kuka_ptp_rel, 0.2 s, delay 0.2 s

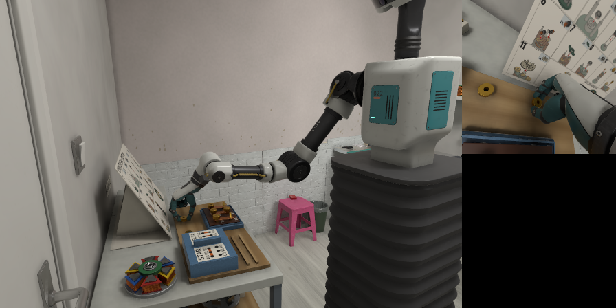R joints 23 18 75 3 -63 22, 560 -409 31, 1 0 -100, 91 -42 1, 19, tips 15 30 124, 23 64 125, 6 65 125, -10 40 64, -22 40 58. Torso joints 442. Base. Camera 832 555 493, -43 -88 -23, -90 44 -3

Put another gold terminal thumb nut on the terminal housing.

PTP_REL {A1 -2.24, A2 3.70, A3 8.40, A4 9.65, A5 -4.40, A6 -8.90}
GRIP(4.0)
SET_thumb({thumb_x -0.1, thumb_y 0.9, thumb_z -0.4})
SET_index({index_x 0.4, index_y -0.9, index_z -0.4})
SET_middle({middle_x 0.0, middle_y -1.3, middle_z -0.1})
SET_ring({ring_x 0.0, ring_y 0.0, ring_z -1.7})
SET_little({little_x -0.2, little_y 0.5, little_z -1.1})
